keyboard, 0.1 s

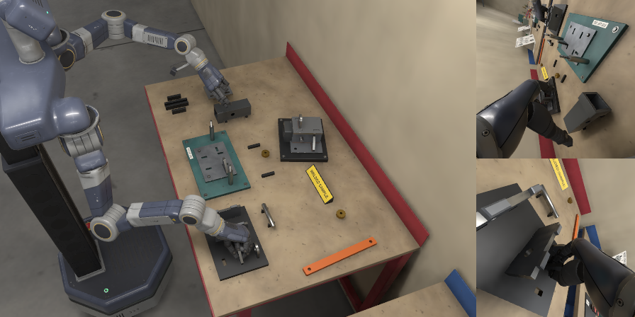R 1 1165 606, 13 90 -40, 94 1 33, 3, tips 15 38 125, 24 55 126, 6 56 125, -9 40 59, -21 40 53. L -63 1063 1242, 53 83 18, -33 0 94, 96, tips 16 12 123, 24 -106 124, 6 -107 125, -10 -40 66, -21 -39 60. Base. Camera 1197, 0 76 65, 100 0 0

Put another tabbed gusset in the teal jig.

R> r3 s1 x3
